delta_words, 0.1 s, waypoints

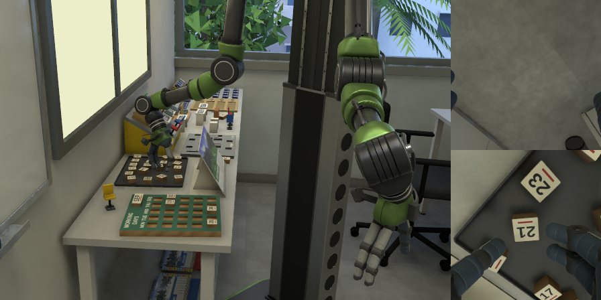R -223 656 1665, 0 100 0, -77 0 64, 38, tips 0 -28 146, 12 27 147, -12 27 147. L 318 486 776, 0 100 0, 74 0 67, 126, tips 0 75 145, 12 -74 147, -12 -74 147. Base. Camera 720, 1 33 94, 100 -3 0

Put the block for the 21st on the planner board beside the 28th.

R down 16 close 1t500500500i500500500m500500500 L down 1 tipaway 0 B500500500
